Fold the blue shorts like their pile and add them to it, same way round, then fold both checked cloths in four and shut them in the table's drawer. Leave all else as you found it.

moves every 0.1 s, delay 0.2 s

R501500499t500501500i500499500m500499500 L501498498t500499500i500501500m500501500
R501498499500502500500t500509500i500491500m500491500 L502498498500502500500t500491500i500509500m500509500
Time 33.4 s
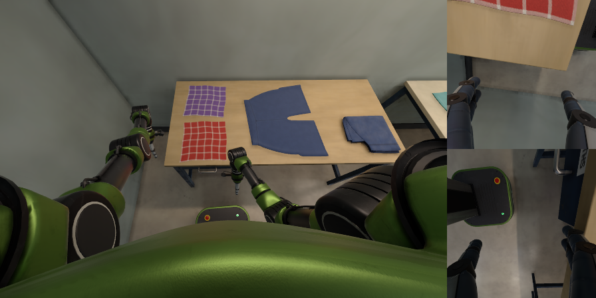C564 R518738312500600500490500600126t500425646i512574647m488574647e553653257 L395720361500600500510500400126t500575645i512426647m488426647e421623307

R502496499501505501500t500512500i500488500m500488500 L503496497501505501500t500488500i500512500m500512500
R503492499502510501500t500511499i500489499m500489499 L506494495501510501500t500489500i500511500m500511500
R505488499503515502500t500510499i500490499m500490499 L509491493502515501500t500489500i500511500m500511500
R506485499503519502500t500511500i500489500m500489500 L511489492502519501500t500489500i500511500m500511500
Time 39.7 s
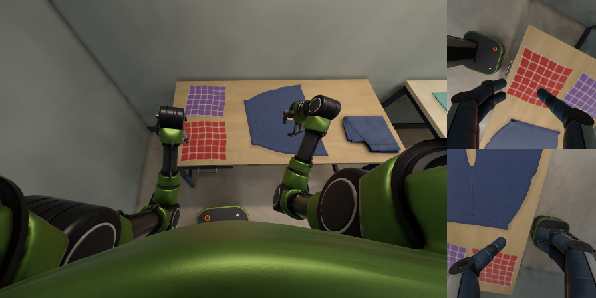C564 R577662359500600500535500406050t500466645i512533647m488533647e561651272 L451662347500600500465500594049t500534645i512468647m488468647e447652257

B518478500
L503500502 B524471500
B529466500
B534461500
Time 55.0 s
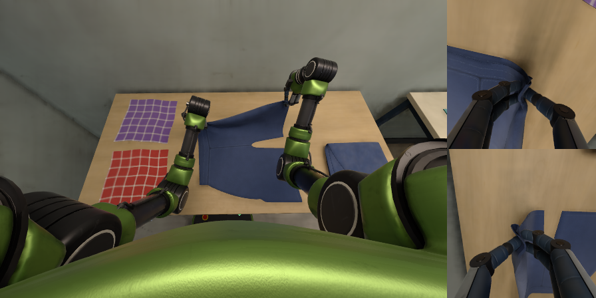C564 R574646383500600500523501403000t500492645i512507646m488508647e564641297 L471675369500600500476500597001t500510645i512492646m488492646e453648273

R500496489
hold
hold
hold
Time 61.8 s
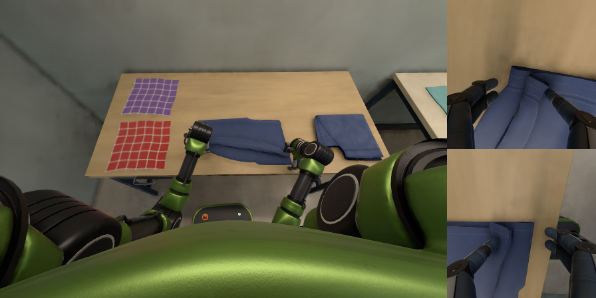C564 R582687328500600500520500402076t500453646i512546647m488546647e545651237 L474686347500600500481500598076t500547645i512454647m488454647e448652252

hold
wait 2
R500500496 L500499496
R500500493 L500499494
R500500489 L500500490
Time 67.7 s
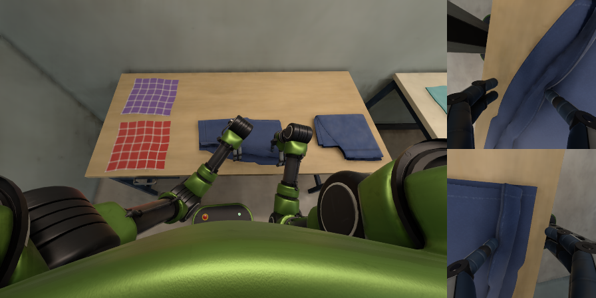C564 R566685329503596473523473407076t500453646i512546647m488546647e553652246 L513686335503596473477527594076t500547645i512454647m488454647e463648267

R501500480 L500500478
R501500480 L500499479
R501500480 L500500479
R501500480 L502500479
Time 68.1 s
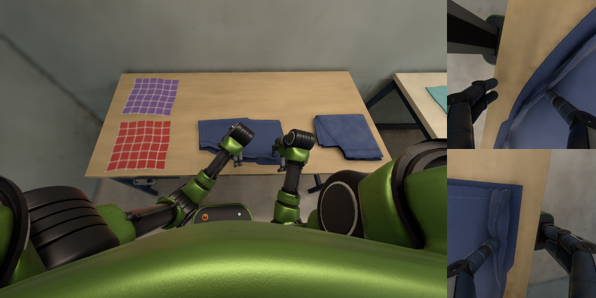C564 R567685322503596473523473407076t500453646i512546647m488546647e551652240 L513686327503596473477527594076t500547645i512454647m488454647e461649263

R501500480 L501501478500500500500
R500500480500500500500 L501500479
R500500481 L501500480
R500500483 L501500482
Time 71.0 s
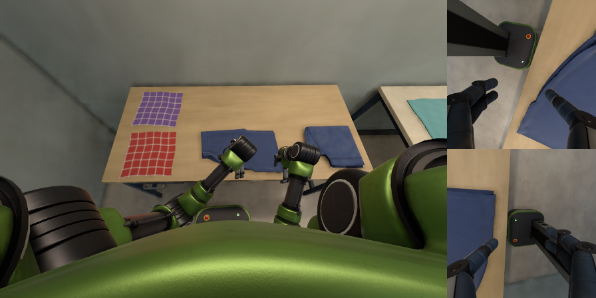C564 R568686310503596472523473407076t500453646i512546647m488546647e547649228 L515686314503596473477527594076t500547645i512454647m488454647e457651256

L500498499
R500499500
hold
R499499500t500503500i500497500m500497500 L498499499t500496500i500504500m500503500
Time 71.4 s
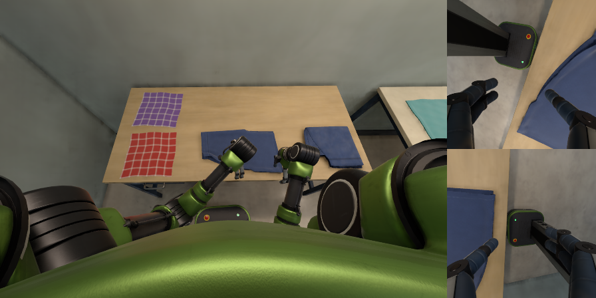C564 R568686310503596473523473407076t500453646i512546647m488546647e547649228 L515686314503596473477527594076t500547645i512454647m488454647e457651256

R494499502501497500500t500510500i500495500m500495500 L491499499501499500500t500495500i500505500m500505500
R488499507501494500500t500505500i500495500m500495500 L481499499501497501500t500495500i500505500
R478500514502490501500t500505500i500495500m500495500 L466498499503494501500t500495500i500505500m500505500
R468500520503486501500t500504500i500495500m500495500 L453498499504492502500t500498500i500502500m500501500
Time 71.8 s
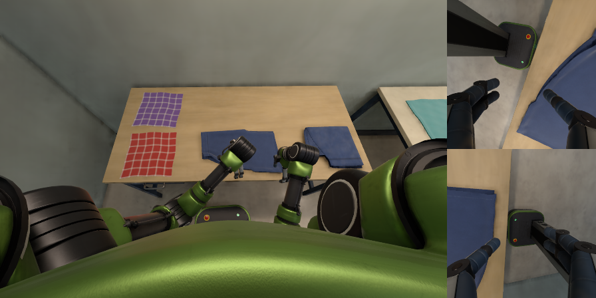C564 R567686311503596473524473407067t500458646i512543647m488543647e547649228 L513686314503596473477527594069t500544645i512457646m488457647e456651255

R460501524504483501500i500495500m500495500 L445498499504491502500t500491499i500506499m500506499
R456502526504481501500t500505500 L443498499504490502500t500498500i500502500m500502500
R454503528504481502500t500501500 L443498499504490503500t500491499i500507499m500507499
R453505529504481502500 L444499499505490503500t500503500i500499500m500500501
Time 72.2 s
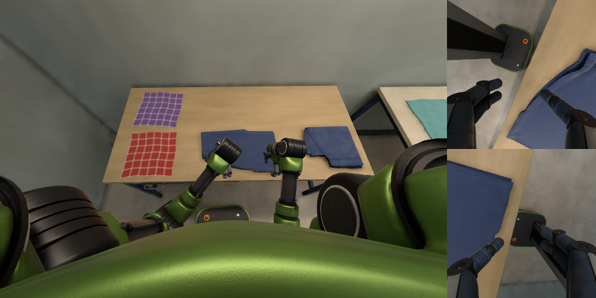C564 R556686318507597477540476412058t500463646i512537647m488537647e552650231 L497686314503597477467522592058t500537645i512462646m488462646e449652249

R451505529504481502500 L447499499505490503500m500499500
R451506528505481502500 L450499499505490503500t500505501i500497501
R450506528505481502500 L454499499505490503500
R450507527504481502500 L456499500504490503500
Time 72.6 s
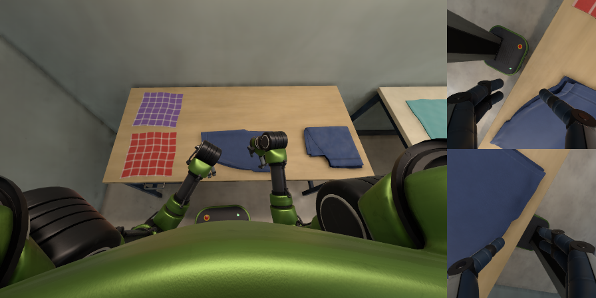C564 R537689329511598484562481424056t500463646i512536647m488536647e557652243 L476685314503599484454516587059t500539645i512462646m488463647e440652236

R450507527504481502500 L460499500504490503500
R451507526503481502500 L463499500504490503500
R452508526503481502500 L467499500504491502500
R451508525502481502500 L471499500503492502500
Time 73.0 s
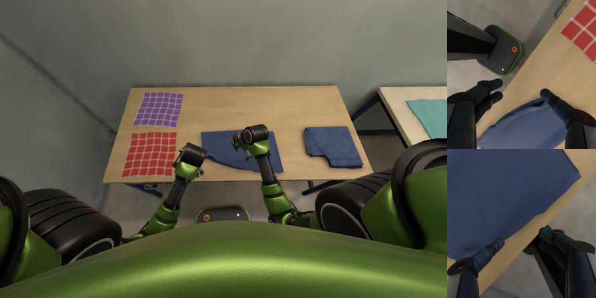C564 R520691339512599491579485440056t500463646i512536647m488536647e555653254 L461685314502599489443510582061t500540646i512462647m488462646e439651229

R451510525502481502500 L474499500502493501500
R450511524501482503500 L476499500502494501500
R451513524501482503500 L476500501502494501500
R451514523501482503500 L477500500502493501500
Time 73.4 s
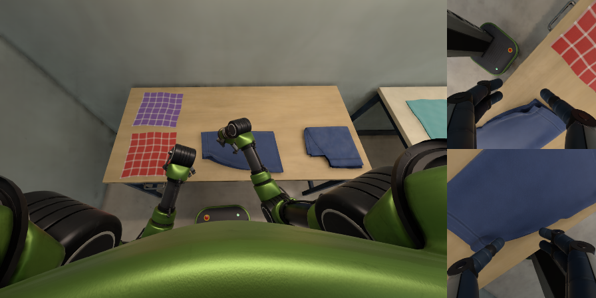C564 R502695348512599496590487459056t500463646i512536647m488536647e549652267 L452685315502600492436507576061t500540646i512462647m488462646e440651225

R452515522501481502500 L477500500502493501500
R455517521501480502500 L477500500503492501500
R460520519501480503500 L475499501503492501500
R466523517501480503500 L474499502503491501500
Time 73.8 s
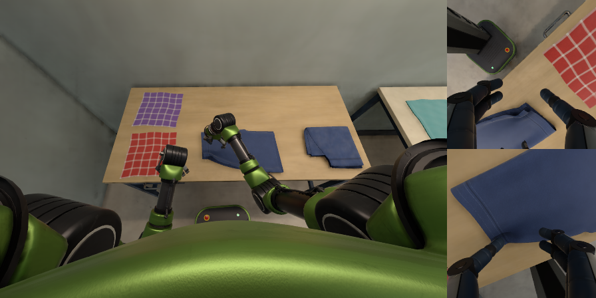C564 R485701356511599499598489481056t500463646i512536647m488536647e540648279 L443685315501600494430505571061t500540646i512462647m488462646e441650223

R474529515501483503500 L474499502503490501500
R480533513500486502500 L475500502503489501500
R487531508500490502500 L479499502503491501500
R492524504500493502500 L485499501502493501500
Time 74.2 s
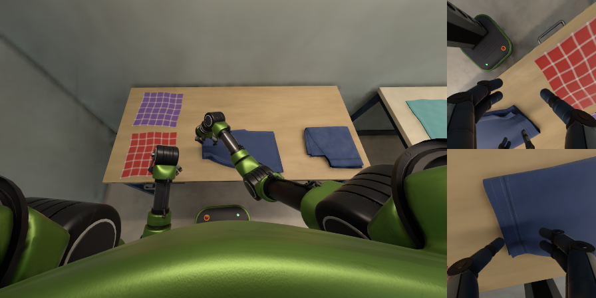C564 R474711362508600501600492503056t500463646i512536647m488536647e533643289 L434685316501600498422502562061t500540646i512462647m488462646e444650222

R497515501500496501500 L492499500
L497499499501498501500
hold
hold
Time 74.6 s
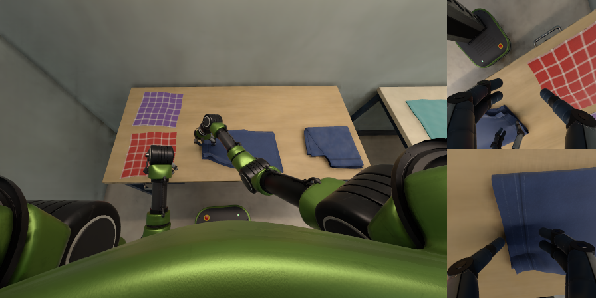C564 R472717363507600501599493509056t500463646i512536647m488536647e530641293 L430685316501600500418501557061t500540646i512462647m488462646e445650222

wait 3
R502499499 L502500499
hold
L502499499
hold
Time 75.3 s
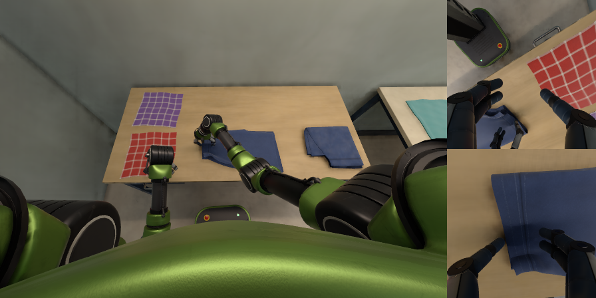C564 R472718363507600501599493509056t500463646i512536647m488536647e531641293 L430685316500600500418500557061t500540646i512462647m488462646e445650222

hold
hold
R499502499
R498507499
R497511499
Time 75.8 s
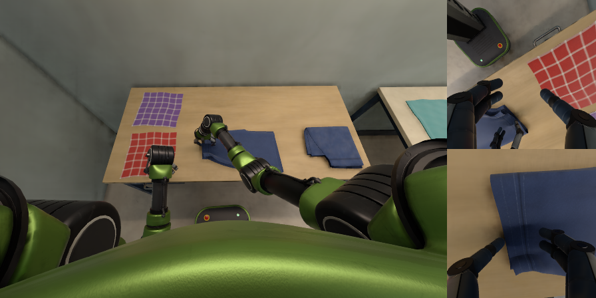C564 R472718363507600501599493509056t500463646i512536647m488536647e531641293 L430685316500600500418500557061t500540646i512462647m488462646e445650222

hold
hold
hold
hold
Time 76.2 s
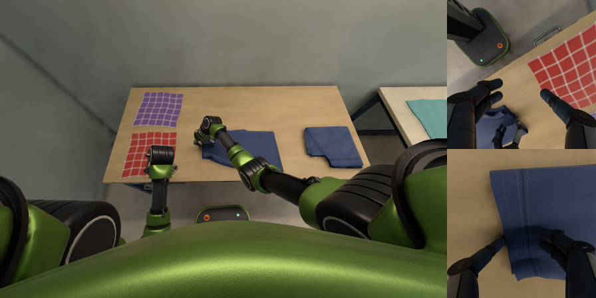C564 R471721363507600501599493509056t500463646i512536647m488536647e530640294 L430685316500600500418500557061t500540646i512462647m488462646e445650222

R501501499
R501502499
R501502500
R501502500
R501502499
R501502499
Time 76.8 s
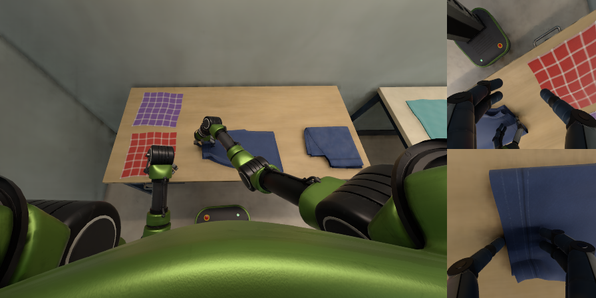C564 R471721363507600501599493509056t500463646i512536647m488536647e529640294 L430685316500600500418500557061t500540646i512462647m488462646e445650222

R501502499
R501502499
R501502499
hold
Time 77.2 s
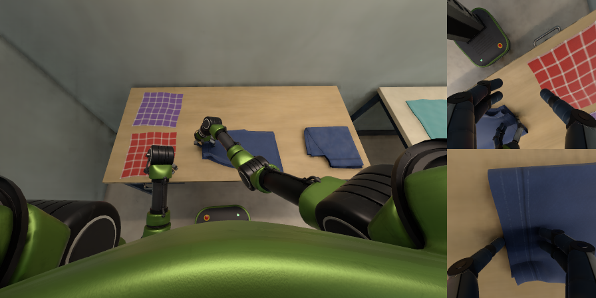C564 R472723363507600501599493509056t500463646i512536647m488536647e529640294 L430685316500600500418500557061t500540646i512462647m488462646e445650222

hold
hold
R501501499
R501503499
R501504499
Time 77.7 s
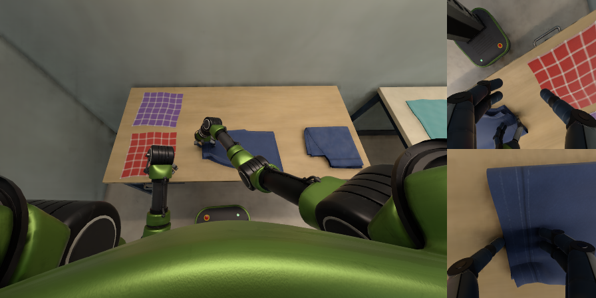C564 R472723363507600501599493509056t500463646i512536647m488536647e529640295 L430685316500600500418500557061t500540646i512462647m488462646e445650222

hold
Rt500499500
R501503499
hold
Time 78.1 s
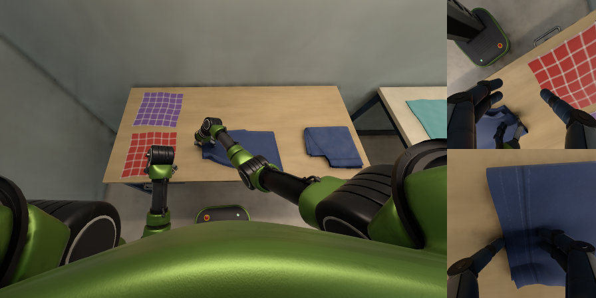C564 R471724363507600501599493509055t500464645i512536647m488536647e529639295 L430685316500600500418500557061t500540646i512462647m488462646e445650222

Rt500498500
hold
Rt500498501
Rt500498501
hold
Rt500497501
hold
R502503499t500504500i500495500m500495500
R504503499t500505500
R506503499i500495500m500495500
R508503499t500505500i500495500m500495500
R508503499t500505500i500495500m500495500
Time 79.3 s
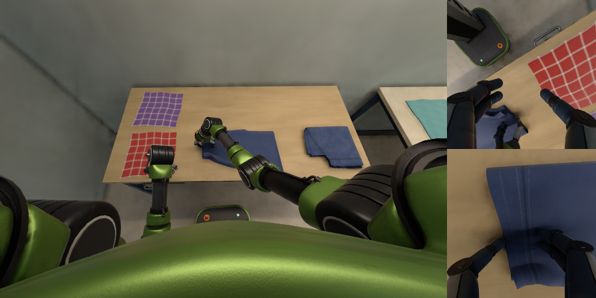C564 R472724364506600501599494509051t500465645i512533647m488533647e529639295 L430685316500600500418500557061t500540646i512462647m488462646e445650222

R509503499i500495500m500495500
R509503499t500505500i500495500m500495500
R509503499t500505500i500495500m500495500
R509503499t500505500i500495500m500495500
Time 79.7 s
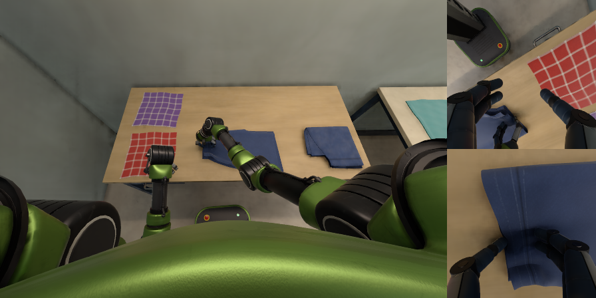C564 R473724364506600501599493509043t500468645i512528647m488528647e530640295 L430685316500600500418500557061t500540646i512462647m488462646e445650222

R509503499t500505500i500495500m500495500
R509503499t500505500i500496500m500496500
R509503498t500505500i500496500m500496500
R508503498t500505500i500496501m500496501
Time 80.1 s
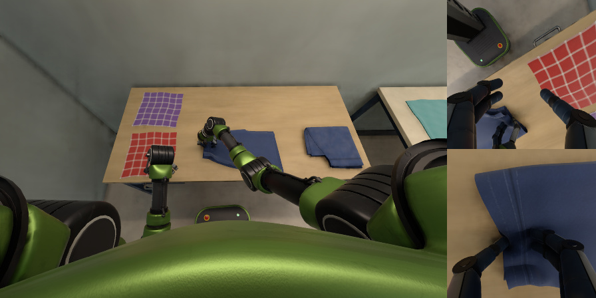C564 R476724364507600501599493509033t500471646i512522646m488521646e531641294 L430685316500600500418500557061t500540646i512462647m488462646e445650222

Rt500505500i500496501m500496501
Rt500505500i500496501m500496501
Rt500506500i500495500m500495500
Rt500506500i500495500m500495500
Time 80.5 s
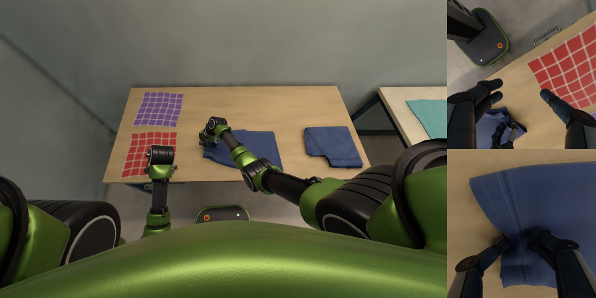C564 R477724364507600501599493509024t500475646i512516647m488515647e532641294 L430685316500600500418500557061t500540646i512462647m488462646e445650222

Rt500502500i500494500m500494500
Rt500501499
Rt500505499i500497499m500497499
Rt500509498i500495498m500495498
Rt500513496i500493497m500493497
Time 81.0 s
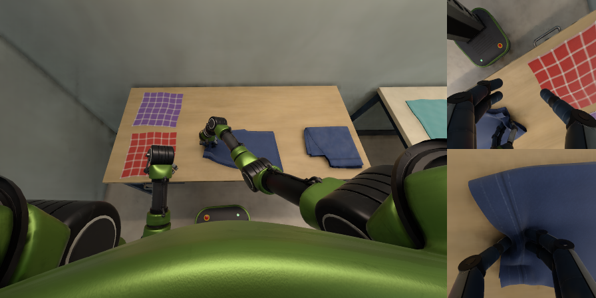C564 R478723364507600501599493509020t500475646i512513647m488512647e532641294 L430685316500600500418500557061t500540646i512462647m488462646e445650222

hold
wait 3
Rt500514495i500489495m500489495
Rt500522491i500483493m500483493
Rt500522490i500482492m500482492
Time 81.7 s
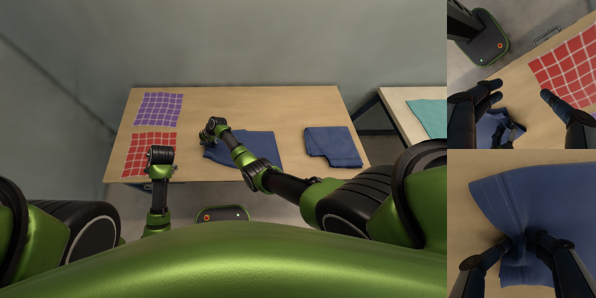C564 R478724364507600501599492509014t500480645i512513646m488511646e532641294 L430685316500600500418500557061t500540646i512462647m488462646e445650222

Rt500518492m500486494
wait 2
R501496499
R502491498
R504482499
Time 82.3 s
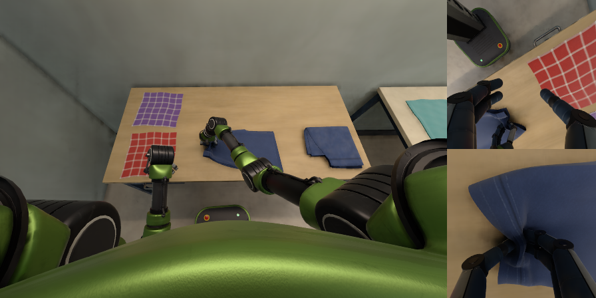C564 R478724364507600501599492509006t500485643i512509645m488507645e532641293 L430685316500600500418500557061t500540646i512462647m488462646e445650222

R506474499499500499500
R509468500
R511467499500500498500m500487494
R513468500500500497500
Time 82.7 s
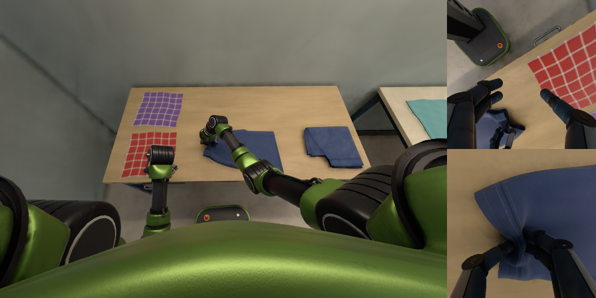C564 R479719364508600501599492509005t500485643i512508644m488507645e534642291 L430685316500600500418500557061t500540646i512462647m488462646e445650222

R514469500
R515470500500500497500
R516471501500500497500
R513476501
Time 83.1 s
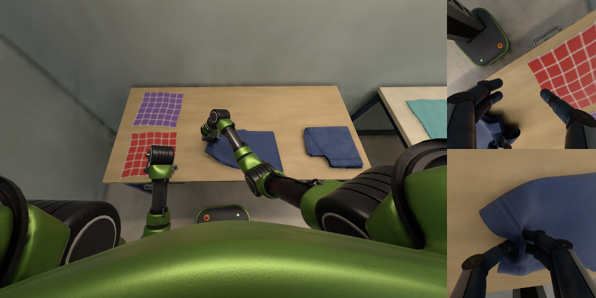C564 R484706364510599501599490509005t500485643i512508644m488507644e536644289 L430685316500600500418500557061t500540646i512462647m488462646e445650222

R510483500
R506491499500500499500
hold
hold
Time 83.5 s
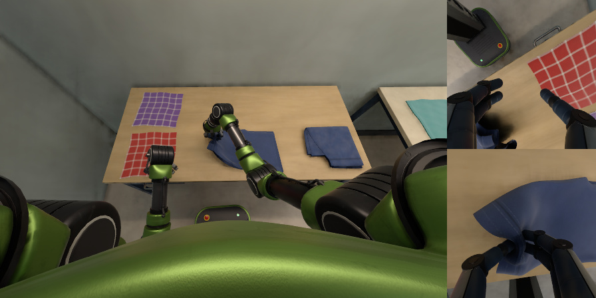C564 R488699365513599501599487509005t500485643i512508644m488507644e537644288 L430685316500600500418500557061t500540646i512462647m488462646e445650222

hold
R503494500
R508488500500500499500
R516479501500500498500
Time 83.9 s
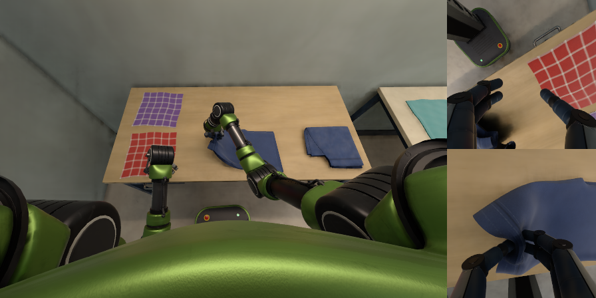C564 R489698365513599501599487509005t500485643i512508644m488507644e537644289 L430685316500600500418500557061t500540646i512462647m488462646e445650222

R522473501500500497500
R528471501501500496500
R531471501501500496500
R533475501500500496500
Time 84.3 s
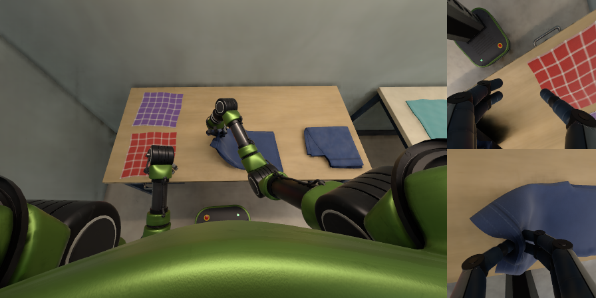C564 R495690365516599501598484509005t500485643i512508644m488507644e539645288 L430685316500600500418500557061t500540646i512462647m488462646e445650222

R535478502500500496500
R537482502500500496500
R539484502500500496500
R540487502500500496500
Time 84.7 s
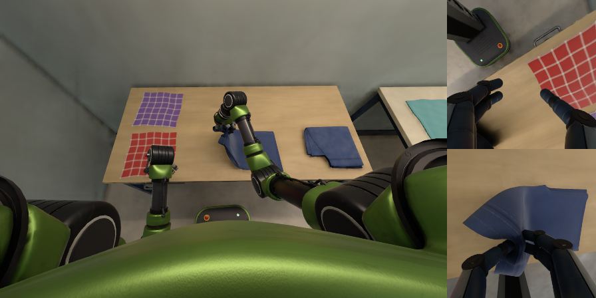C564 R507682366521598502597479509005t500485643i512508644m488507644e542645288 L430685316500600500418500557061t500540646i512462647m488462646e445650222

R540488503
R541490503500500497500
R541492502500500497500
R542494502500500497500
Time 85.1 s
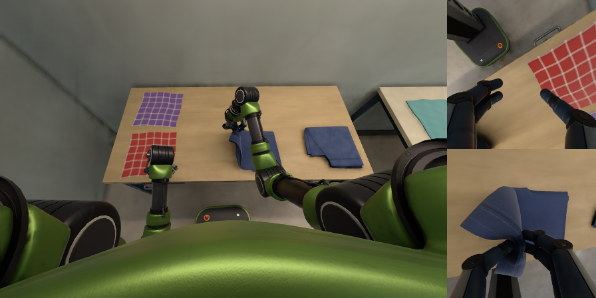C564 R521678368524597502597476509005t500485643i512508644m488507644e546646289 L430685316500600500418500557061t500540646i512462647m488462646e445650222

R541496502500500497500
R541499502
R541504502
R540509502
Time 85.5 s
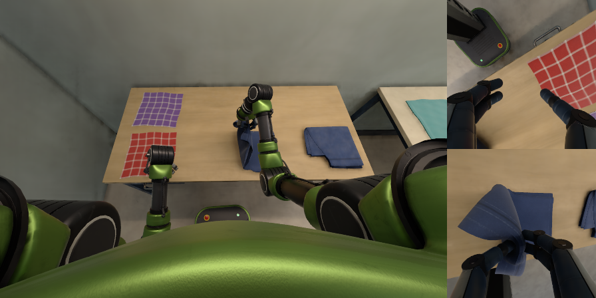C564 R536677369527596502596473510005t500485643i512508644m488507645e550646289 L430685316500600500418500557061t500540646i512462647m488462646e445650222

R539513502
R538516502
R537519502
R535521502
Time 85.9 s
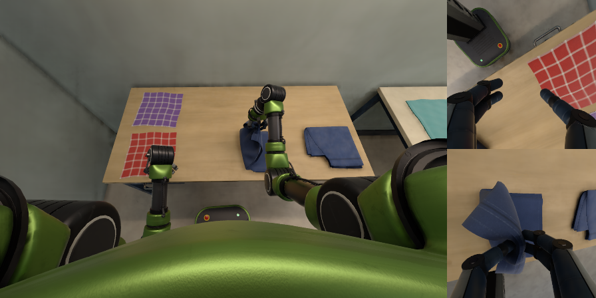C564 R550681371527596502596473510005t500485643i512508644m488507645e554646288 L430685316500600500418500557061t500540646i512462647m488462646e445650222

R534523501
R534523501
R533524501501500500500
R532525502501500501500
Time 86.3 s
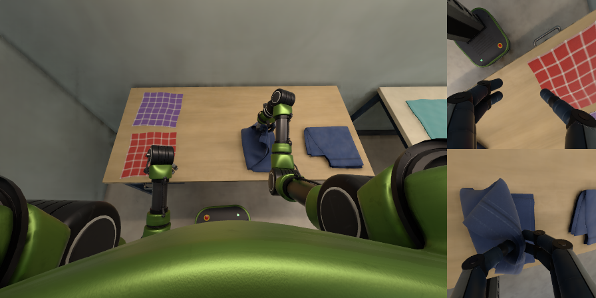C564 R561688372527596502596473510005t500485643i512508644m488507645e556646288 L430685316500600500418500557061t500540646i512462647m488462646e445650222

R530527502500500502500
R529528502500500502500
R528530501500500502500
R526531500500500502500
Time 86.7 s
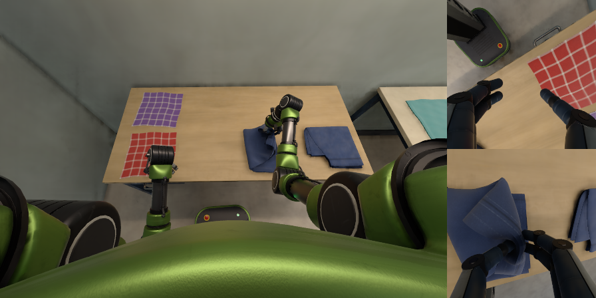C564 R573699373525597502596475510005t500485643i512508644m488507645e561646289 L430685316500600500418500557061t500540646i512462647m488462646e445650222

R524532500500500502500
R521531500501500502500
R518528500501500502500
R514523500
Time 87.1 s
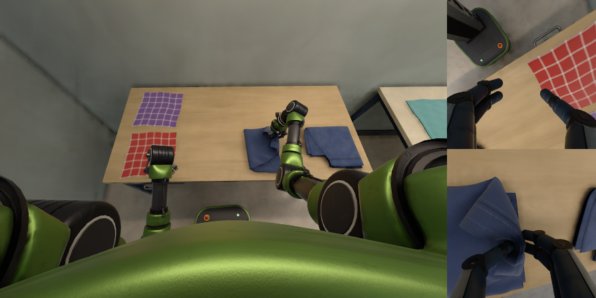C564 R582711374522597502597478510005t500485643i512508644m488507645e564644291 L430685316500600500418500557061t500540646i512462647m488462646e445650222

R510516500500500501500
R505509499
R502503499
hold
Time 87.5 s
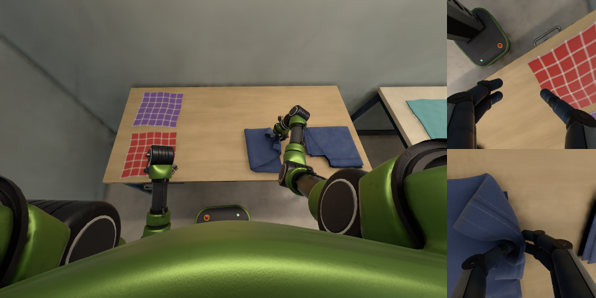C564 R586718374521598502597479510005t500485643i512508644m488507645e566643293 L430685316500600500418500557061t500540646i512462647m488462646e445650222

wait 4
R502498499
R506497500501500499500t500508496i500497498m500497498
R511496500501500498500t500490501i500516502m500516502
R515495500501501497500t500477502i500528502m500524502
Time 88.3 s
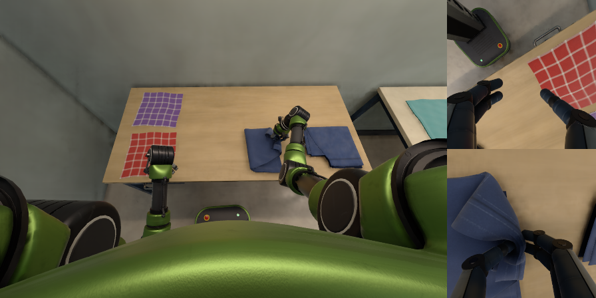C564 R586718374521598502597479510005t500485643i512508644m488507645e567643293 L430685316500600500418500557061t500540646i512462647m488462646e445650222

R517495501500501496500t500475503i500527502m500526502
R518497501500500495500t500482501i500518500m500520500
R518498501500500495500t500493500i500508500m500511500
R518499501501500495500t500499500
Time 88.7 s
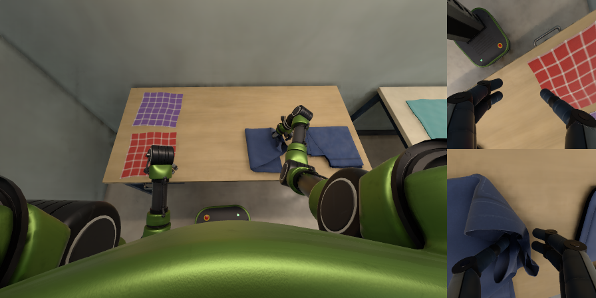C564 R591716375524597503597476509045t500467645i512530647m488527647e568643294 L430685316500600500418500557061t500540646i512462647m488462646e445650222

R518499501501500495500
R518499501501500495500
R518499501500500495500
R518499502500500496500
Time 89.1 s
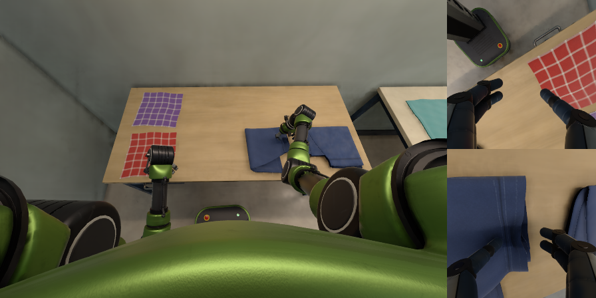C564 R597716375529596503595471509061t500460645i512538647m488538647e569642295 L430685316500600500418500557061t500540646i512462647m488462646e445650222

R519499502
R519500502
R519501501
R518502501
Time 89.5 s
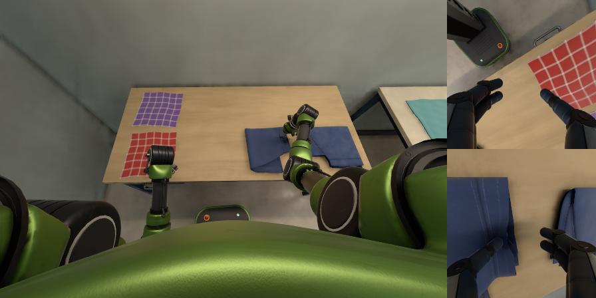C564 R605716376534594503594466509060t500461645i512538647m488538647e572640298 L430685316500600500418500557061t500540646i512462647m488462646e445650222

R517502501
R515502500
R512501501
R508501500
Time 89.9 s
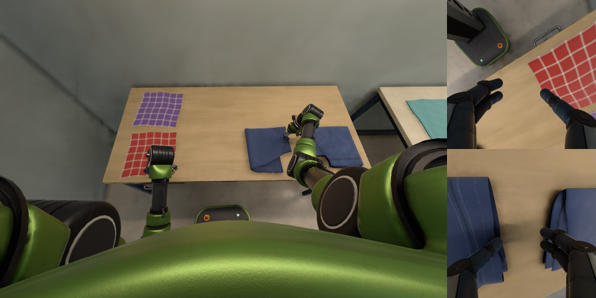C564 R611717377534594503594466509060t500461645i512538647m488538647e575638301 L430685316500600500418500557061t500540646i512462647m488462646e444650222

R505500500 L499500499
hold
hold
hold
